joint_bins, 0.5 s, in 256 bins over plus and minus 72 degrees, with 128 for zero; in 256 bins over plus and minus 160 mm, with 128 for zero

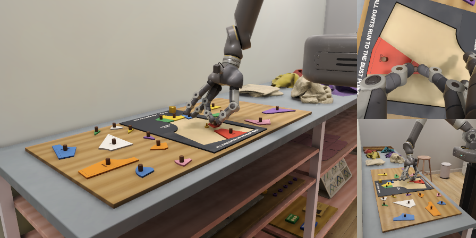R joints 19 48 6 107 19 45 -70, 546 -3 54, -6 43 -90, 96 28 7, 5, tips 0 -16 175, 30 95 177, 0 12 177, -30 103 173. Torso joints 808. Base. Camera -153 670 315, 77 -58 -26, -60 -80 -3

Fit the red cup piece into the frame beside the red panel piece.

128 129 128 128 128 128 128 0 128 128 128 128 128 128 128 128 128 128 128 128 128 128 128 128
